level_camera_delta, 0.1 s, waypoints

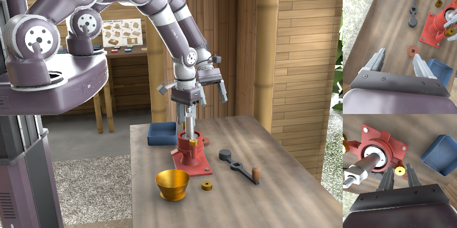R 31 428 1075, 0 100 0, -66 0 75, 36. L 144 408 1233, 19 82 -54, -95 1 -31, 76. Base. Camera 552, -2 35 94, 100 5 0

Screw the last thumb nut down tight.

R499501500501389500500 L499500500500499500500 B500500500
